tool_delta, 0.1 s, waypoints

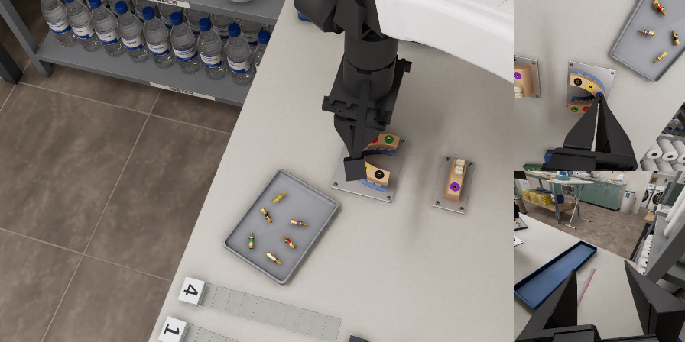R 217 624 750, -96 25 -15, -23 -32 92, 75. L 60 699 386, 1 100 -2, -95 1 32, 4. Camera 747, -8 88 46, 100 9 0

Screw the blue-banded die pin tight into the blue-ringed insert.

R500500500 L500500500499500570496
